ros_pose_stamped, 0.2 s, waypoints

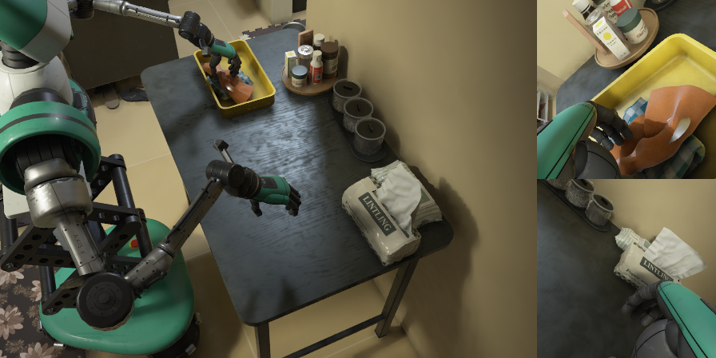R 465 -305 136, 1 -1 -100, 100 0 1, 56, tips 15 12 124, 21 82 126, 4 82 125, -13 82 122, -28 85 109. L 533 304 42, -10 1 -100, -100 -2 10, 42, tips 15 -18 125, 21 -76 125, 4 -75 125, -12 -76 121, -28 -78 109. Base. Camera 229 -949 1127, 20 58 -79, 93 -36 -2
right_pose: {position: {x: 0.4653, y: -0.3053, z: 0.1363}, orientation: {x: 0.708, y: 0.706, z: 0.000, w: 0.006}}
right_gripper: {position: 0.0556}
right_thumb: {thumb_x: 0.0153, thumb_y: 0.0116, thumb_z: 0.1240}
right_index: {index_x: 0.0211, index_y: 0.0824, index_z: 0.1256}
right_middle: {middle_x: 0.0044, middle_y: 0.0819, middle_z: 0.1250}
right_ring: {ring_x: -0.0129, ring_y: 0.0825, ring_z: 0.1221}
right_little: {little_x: -0.0278, little_y: 0.0850, little_z: 0.1091}
left_pose: {position: {x: 0.5331, y: 0.3040, z: 0.0422}, orientation: {x: 0.714, y: -0.699, z: -0.038, w: 0.029}}
left_gripper: {position: 0.0424}
left_thumb: {thumb_x: 0.0150, thumb_y: -0.0181, thumb_z: 0.1246}
left_index: {index_x: 0.0211, index_y: -0.0757, index_z: 0.1249}
left_middle: {middle_x: 0.0041, middle_y: -0.0753, middle_z: 0.1253}
left_ring: {ring_x: -0.0122, ring_y: -0.0757, ring_z: 0.1212}
left_little: {little_x: -0.0278, little_y: -0.0779, little_z: 0.1088}
base: {forward: 0.0000, left: 0.0000, turn_left: 0.000}

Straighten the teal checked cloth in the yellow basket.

right_pose: {position: {x: 0.4654, y: -0.3053, z: 0.1364}, orientation: {x: 0.708, y: 0.706, z: 0.000, w: 0.005}}
right_gripper: {position: 0.0554}
right_thumb: {thumb_x: 0.0154, thumb_y: 0.0113, thumb_z: 0.1240}
right_index: {index_x: 0.0211, index_y: 0.0816, index_z: 0.1256}
right_little: {little_x: -0.0283, little_y: 0.0852, little_z: 0.1087}
left_pose: {position: {x: 0.5323, y: 0.3040, z: 0.0678}, orientation: {x: 0.714, y: -0.699, z: -0.039, w: 0.030}}
left_thumb: {thumb_x: 0.0149, thumb_y: -0.0183, thumb_z: 0.1246}
left_index: {index_x: 0.0211, index_y: -0.0758, index_z: 0.1250}
left_middle: {middle_x: 0.0035, middle_y: -0.0759, middle_z: 0.1258}
left_ring: {ring_x: -0.0120, ring_y: -0.0749, ring_z: 0.1211}
left_little: {little_x: -0.0278, little_y: -0.0779, little_z: 0.1087}
